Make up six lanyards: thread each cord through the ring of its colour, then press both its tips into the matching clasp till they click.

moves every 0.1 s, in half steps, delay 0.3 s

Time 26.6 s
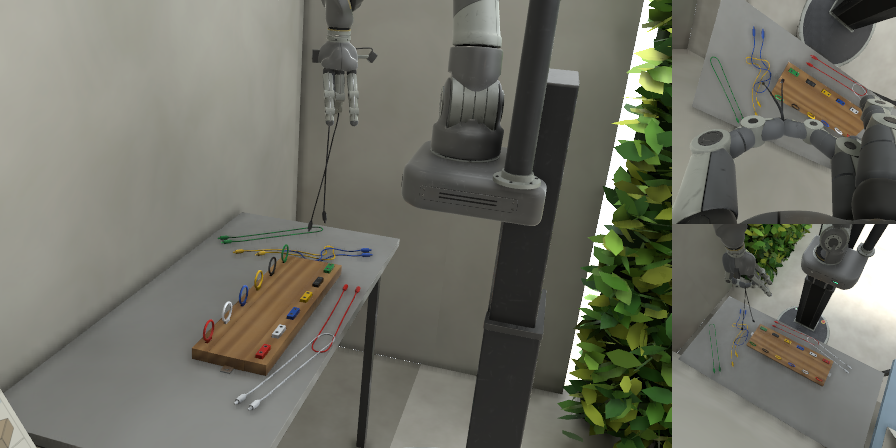C522 R504600695500600500518500402000t500490659i530600674m500507661r470600674e569482639

hold
hold
hold
hold
hold
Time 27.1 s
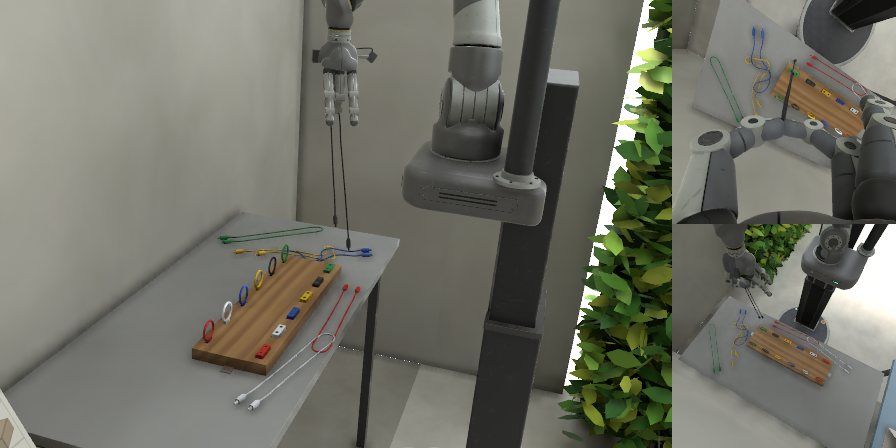C522 R504600695500600500518500402000t500490659i530600674m500507661r470600674e569482639

hold
hold
hold
hold
hold
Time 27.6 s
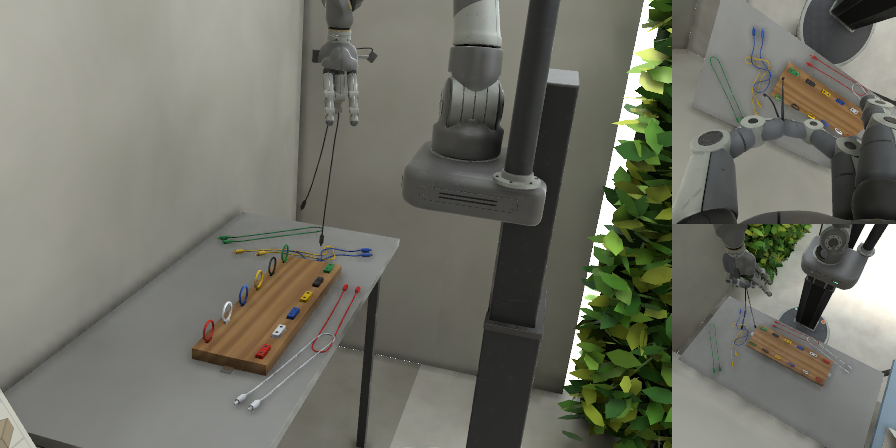C522 R504600695500600500518500402000t500490659i530600674m500507661r470600674e569482639

hold
hold
hold
hold
hold
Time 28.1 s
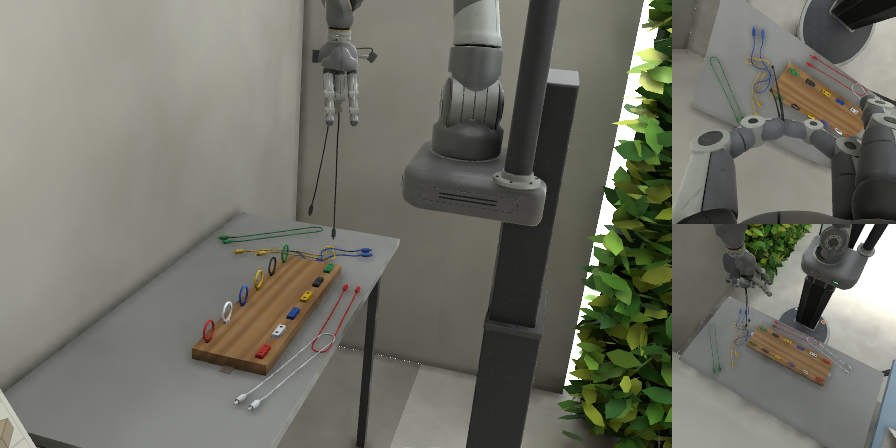C522 R504600695500600500518500402000t500490659i530600674m500507661r470600674e569482639

hold
hold
hold
hold
hold
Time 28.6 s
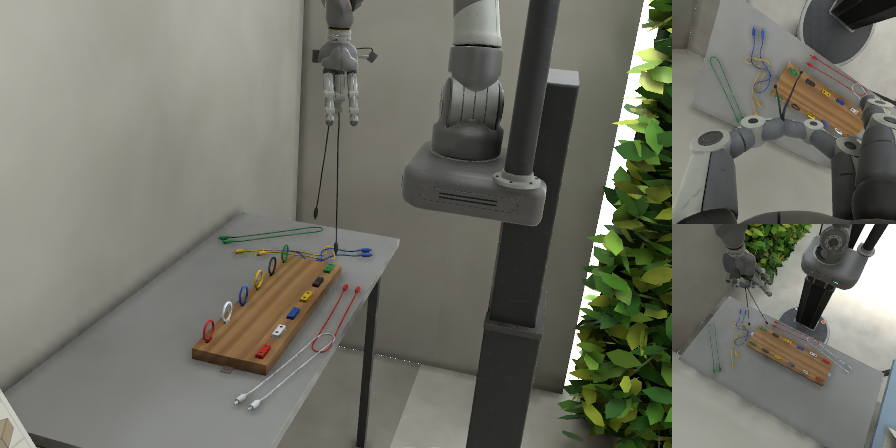C522 R504600695500600500518500402000t500490659i530600674m500507661r470600674e569482639

hold
hold
hold
hold
hold
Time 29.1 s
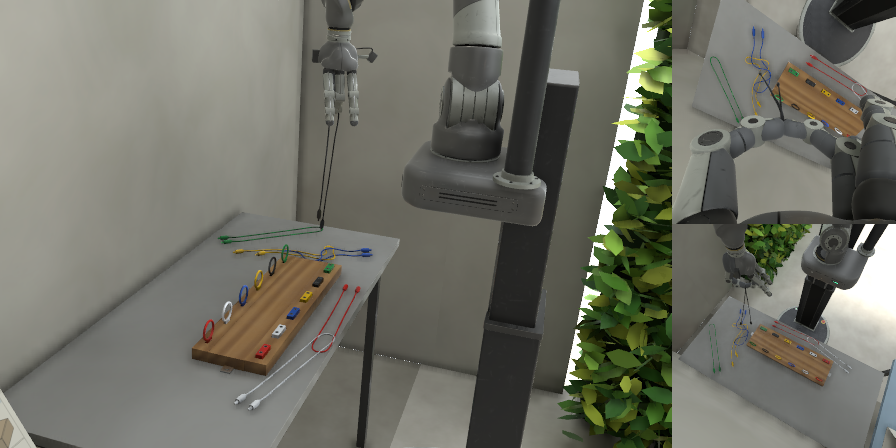C522 R504600695500600500518500402000t500490659i530600674m500507661r470600674e569482639

hold
hold
hold
hold
hold
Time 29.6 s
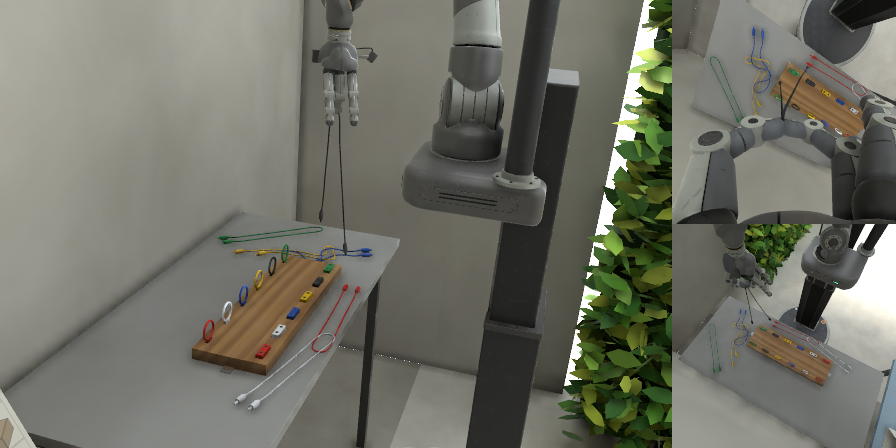C522 R504600695500600500518500402000t500490659i530600674m500507661r470600674e569482639

hold
hold
hold
hold
hold
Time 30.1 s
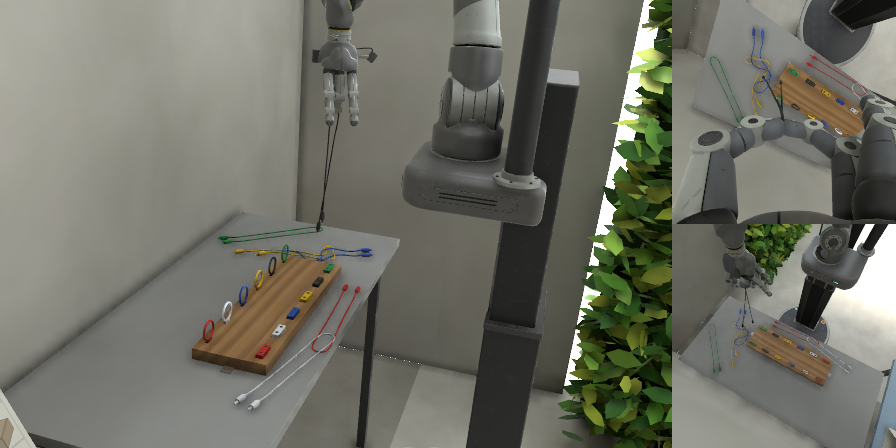C522 R504600695500600500518500402000t500490659i530600674m500507661r470600674e569482639

hold
hold
hold
hold
hold
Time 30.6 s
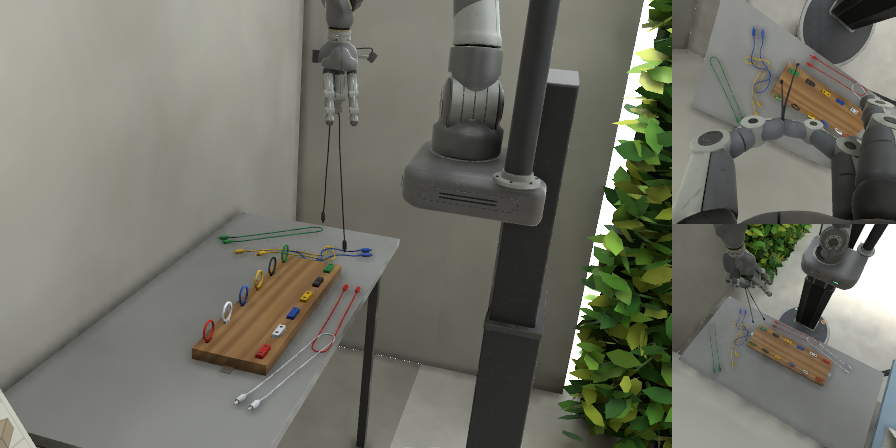C522 R504600695500600500518500402000t500490659i530600674m500507661r470600674e569482639

hold
hold
hold
hold
hold
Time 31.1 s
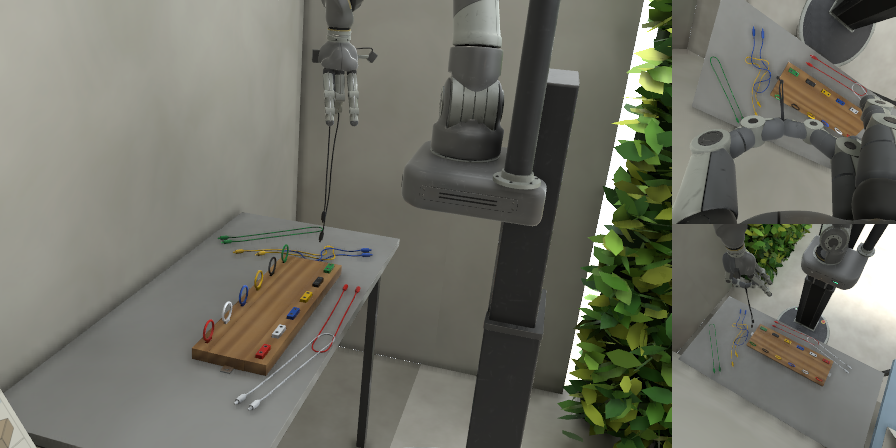C522 R504600695500600500518500402000t500490659i530600674m500507661r470600674e569482639

hold
hold
hold
hold
hold
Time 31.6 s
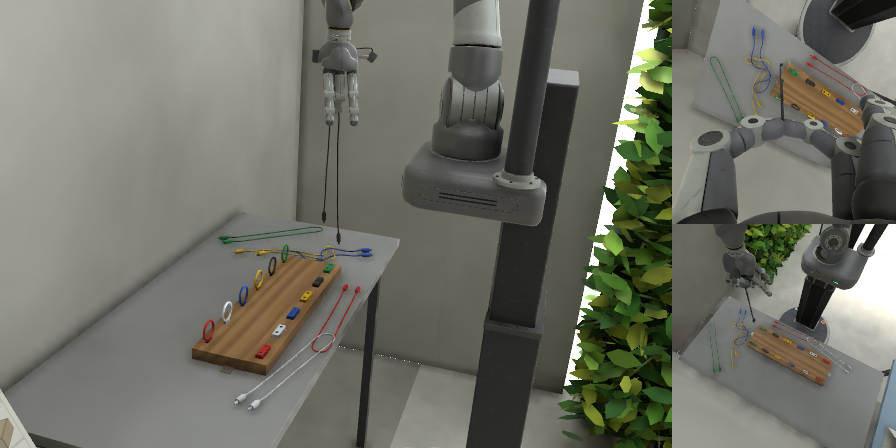C522 R504600695500600500518500402000t500490659i530600674m500507661r470600674e569482639

hold
hold
hold
hold
hold
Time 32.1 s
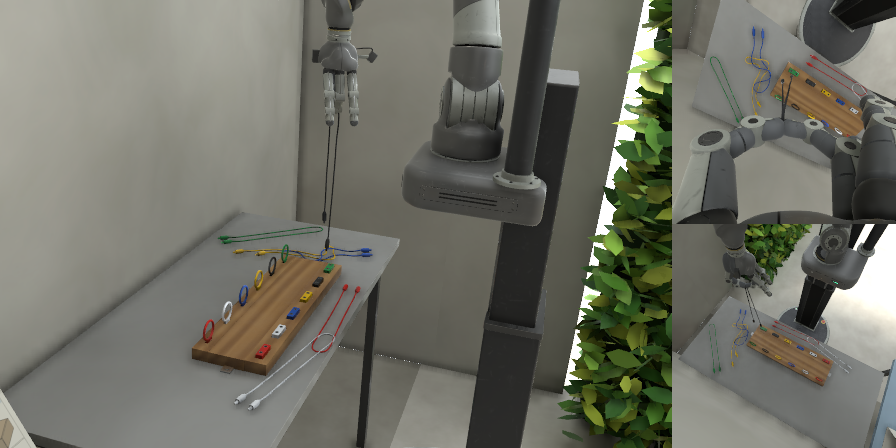C522 R504600695500600500518500402000t500490659i530600674m500507661r470600674e569482639

hold
hold
hold
hold
hold
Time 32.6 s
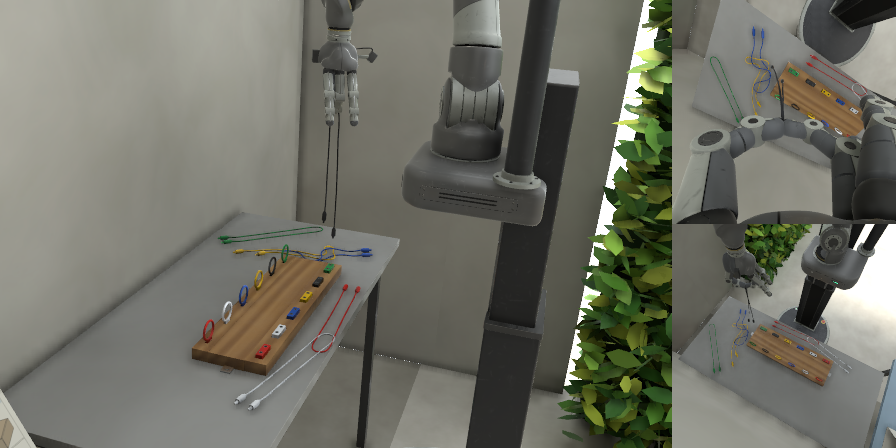C522 R504600695500600500518500402000t500490659i530600674m500507661r470600674e569482639

hold
hold
hold
hold
hold
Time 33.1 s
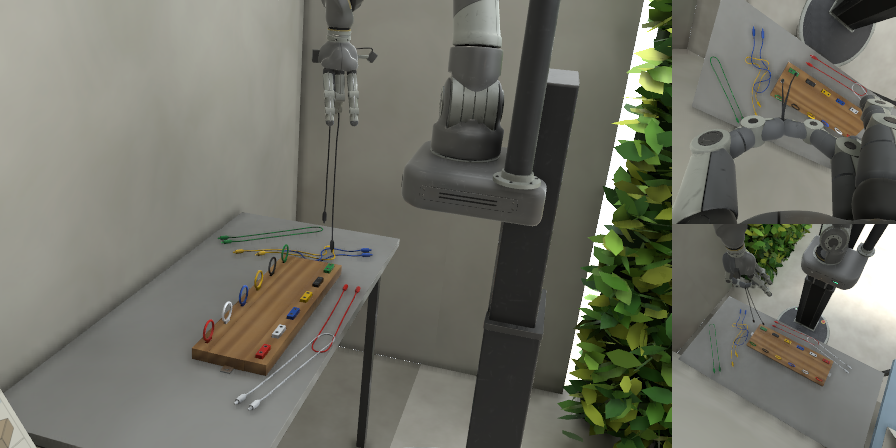C522 R504600695500600500518500402000t500490659i530600674m500507661r470600674e569482639

hold
hold
hold
hold
hold
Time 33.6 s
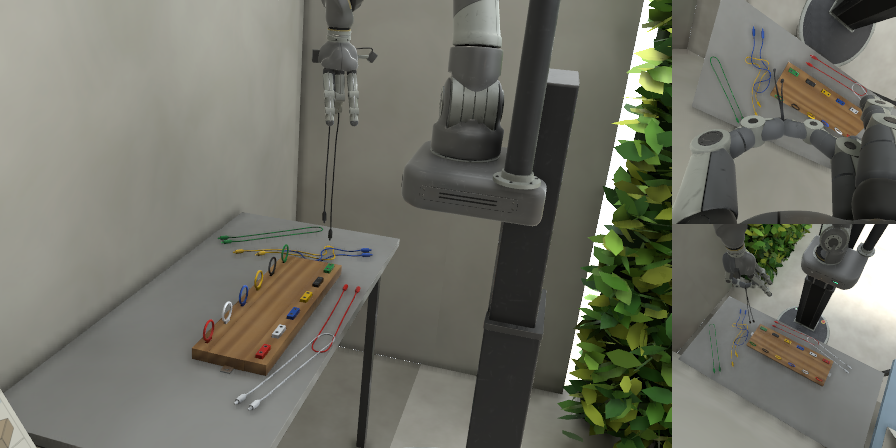C522 R504600695500600500518500402000t500490659i530600674m500507661r470600674e569482639

hold
hold
hold
hold
hold
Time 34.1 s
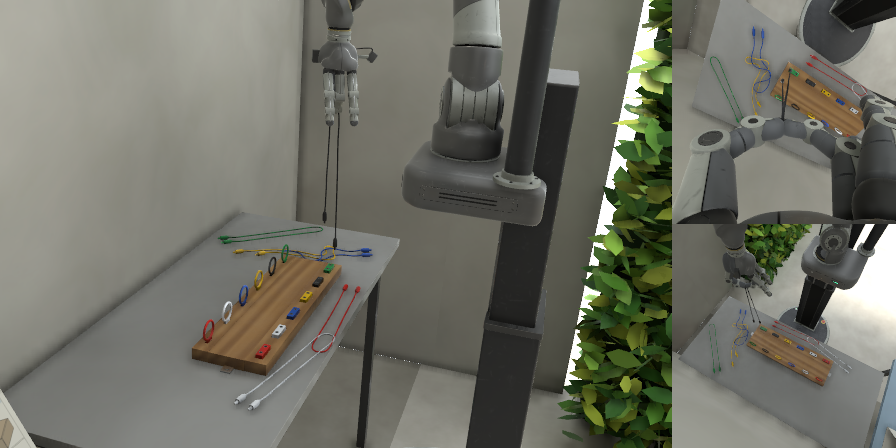C522 R504600695500600500518500402000t500490659i530600674m500507661r470600674e569482639

hold
hold
hold
hold
hold
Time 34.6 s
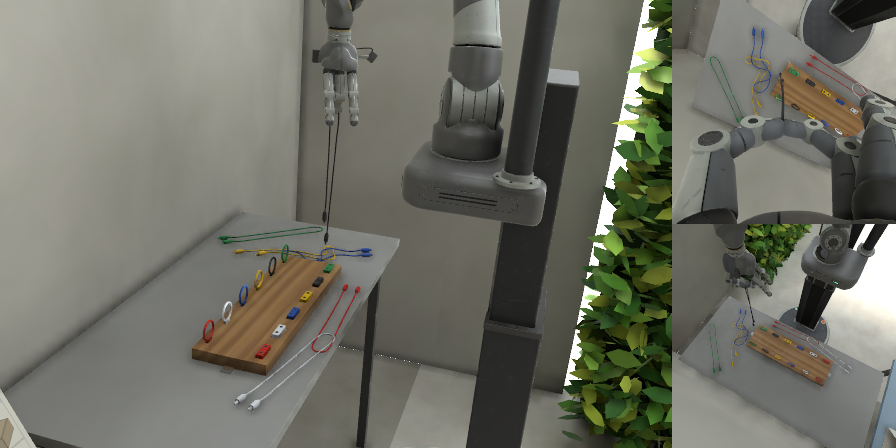C522 R504600695500600500518500402000t500490659i530600674m500507661r470600674e569482639

hold
hold
hold
hold
hold
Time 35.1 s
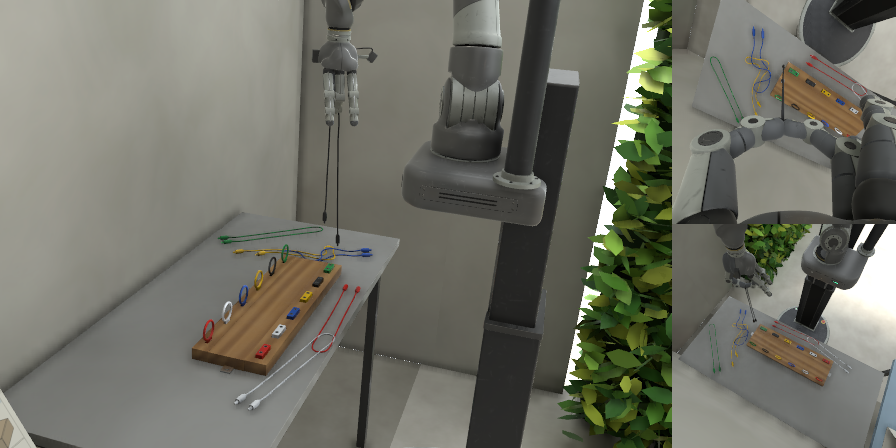C522 R504600695500600500518500402000t500490659i530600674m500507661r470600674e569482639

hold
hold
hold
hold
hold
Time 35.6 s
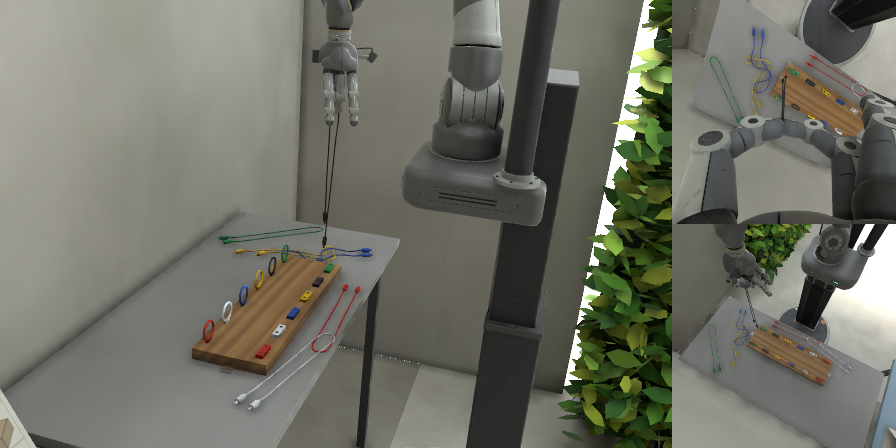C522 R504600695500600500518500402000t500490659i530600674m500507661r470600674e569482639

hold
hold
hold
hold
hold
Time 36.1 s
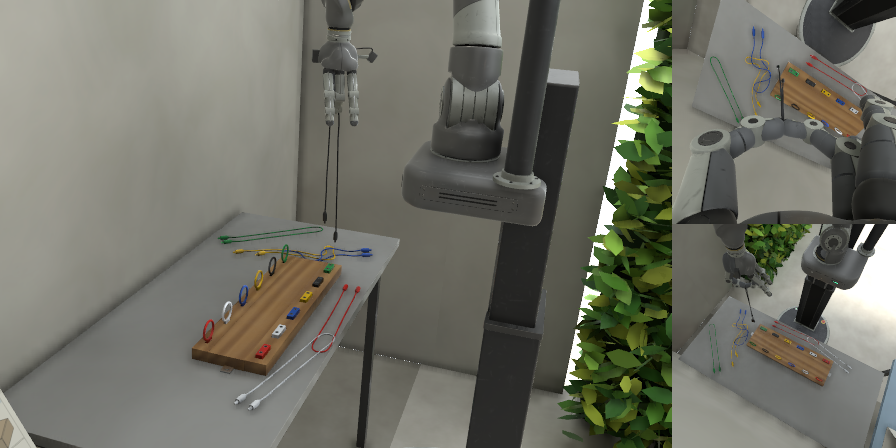C522 R504600695500600500518500402000t500490659i530600674m500507661r470600674e569482639

hold
hold
hold
hold
hold
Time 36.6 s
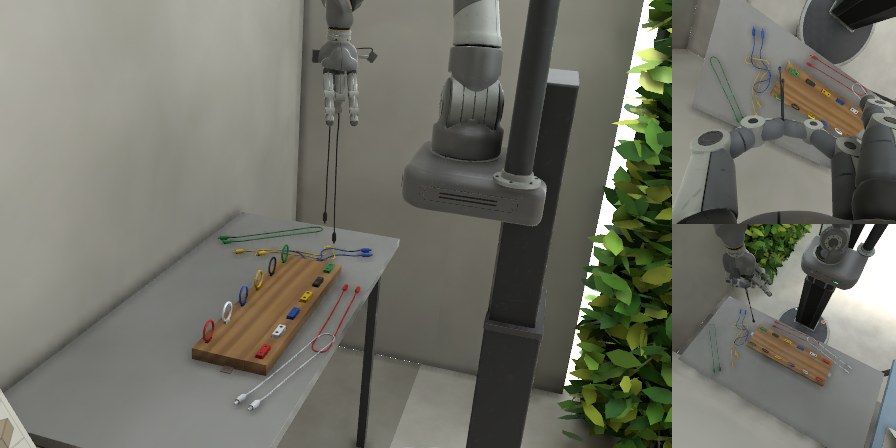C522 R504600695500600500518500402000t500490659i530600674m500507661r470600674e569482639

hold
hold
hold
hold
hold
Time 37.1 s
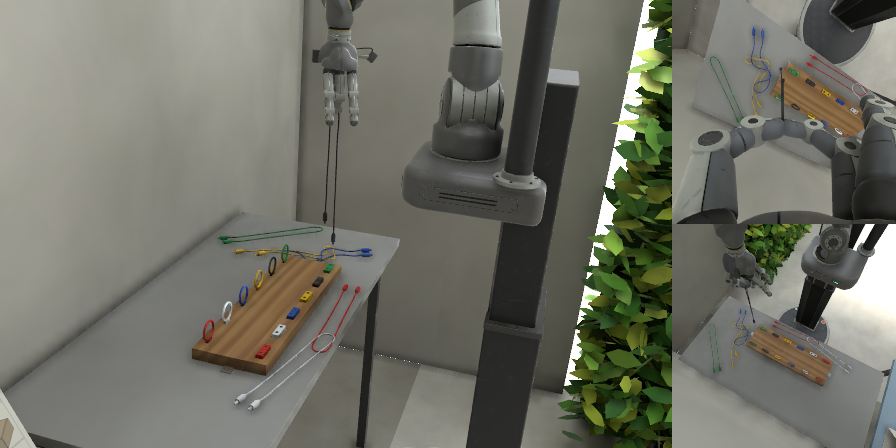C522 R504600695500600500518500402000t500490659i530600674m500507661r470600674e569482639

hold
hold
hold
hold
hold
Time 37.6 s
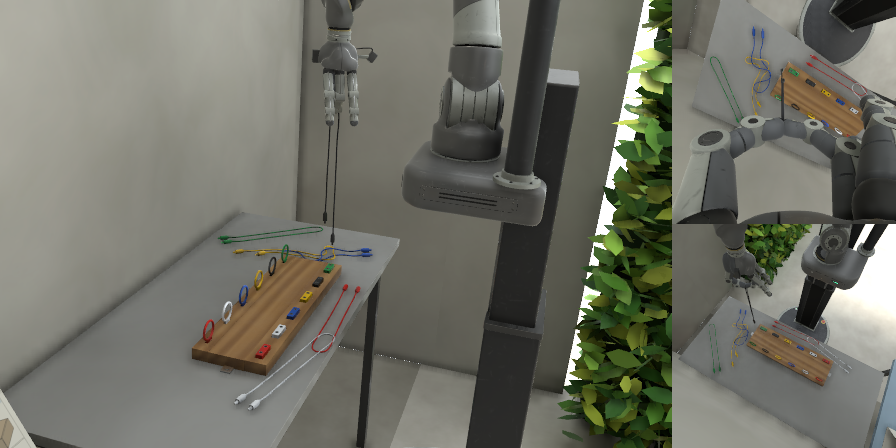C522 R504600695500600500518500402000t500490659i530600674m500507661r470600674e569482639

hold
hold
hold
hold
hold
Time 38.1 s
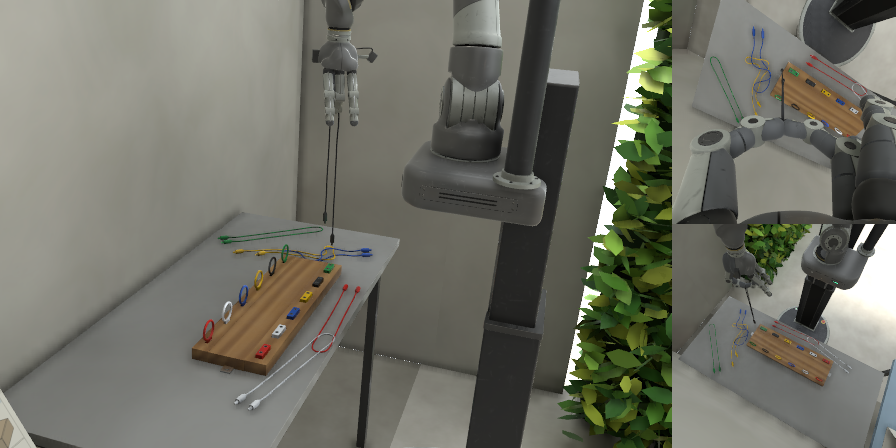C522 R504600695500600500518500402000t500490659i530600674m500507661r470600674e569482639

hold
R497500497
R492500492500502500500
R485498484
R481496477500502500500
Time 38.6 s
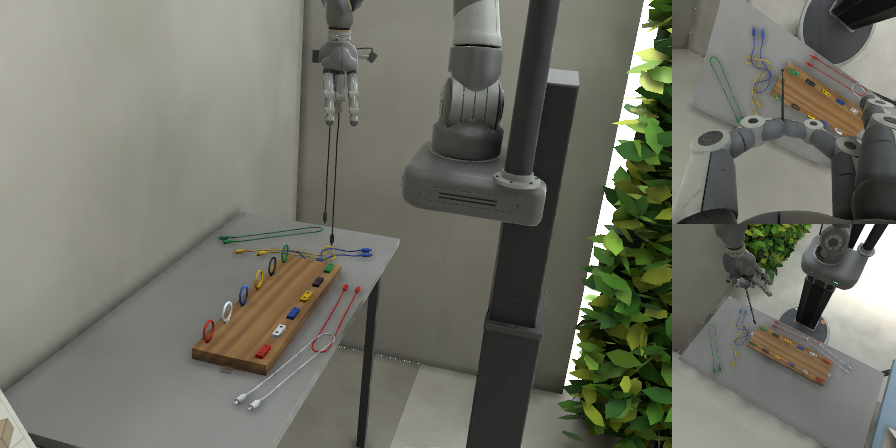C522 R504600695500600500518500402000t500490659i530600674m500507661r470600674e569482639

R472496469500504500500
R464498463500504500500
R455498455500504500500
R449496447500506500500
R443494437500506502500
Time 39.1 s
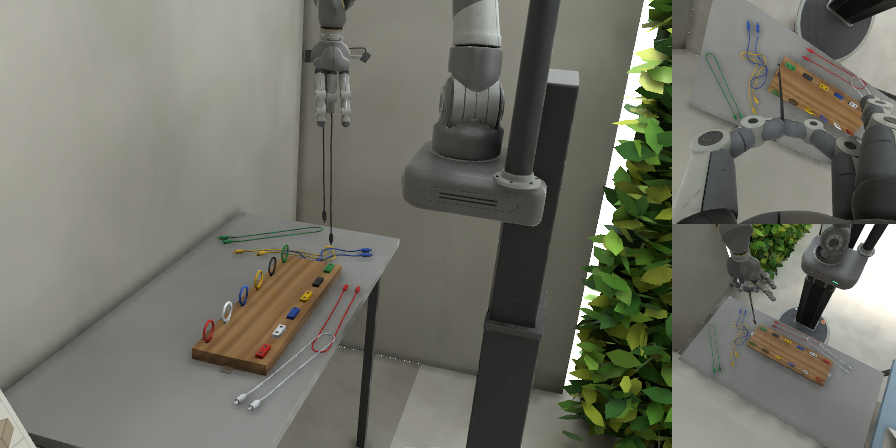C522 R498599689500600500515500401000t500490659i530600674m500507661r470600674e567482638

R436494430500506502500
R428494423500508500500
R423496418498510500500e468510521
R420498413498510501500e463512524
R420498413500508502500e456516522
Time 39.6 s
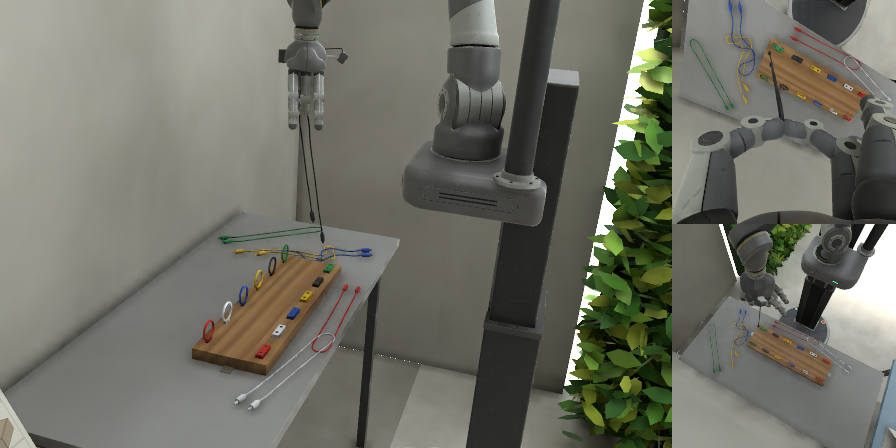C522 R484598674500600500510500401000t500490659i530600674m500507661r470600674e563482637

R420498411500508500500
R420502411500508500500
R420504411500508502500
R422506412500510502500
R422506412500510502500
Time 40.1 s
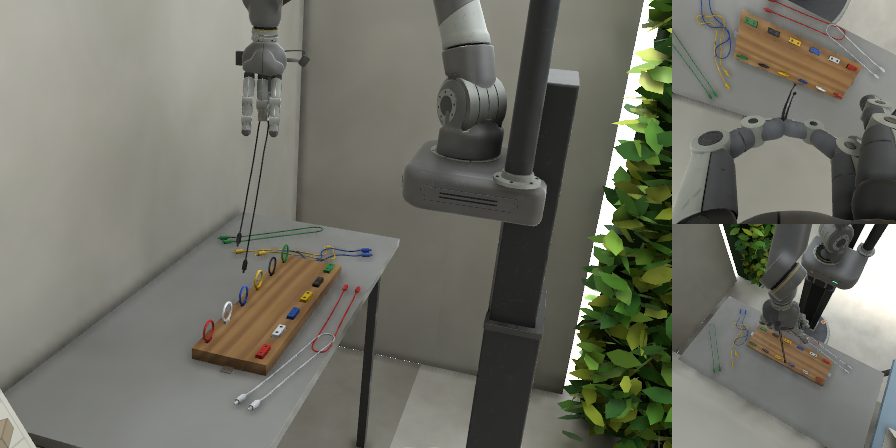C522 R462597650501600500501500400000t500490659i530600674m500507661r470600674e551486643

R422510412500508502500
R424516414500508502500
R427522417500508502500
R433532427500510502500
R441540437500510502500
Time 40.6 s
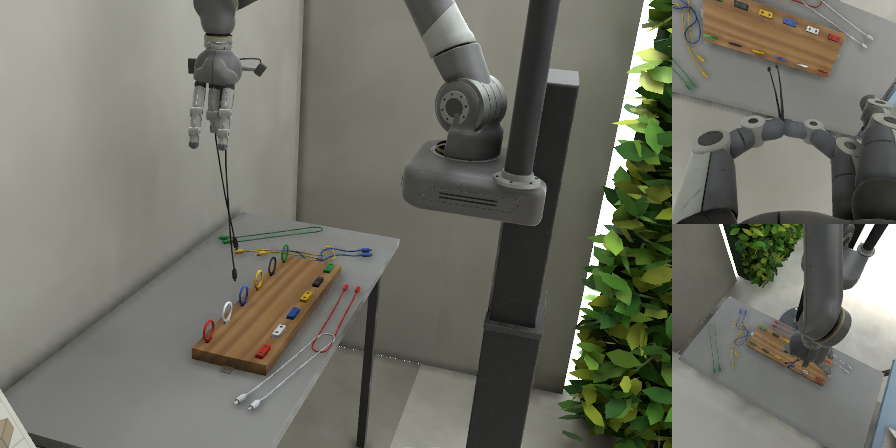C522 R438600623501600500491500400000t500490659i530600674m500507661r470600674e530494643

R450548449500508502500
R459554466500508502500
R467562482499510504500e459540499
R476570496500510502500e466540506
R487576513500508502500
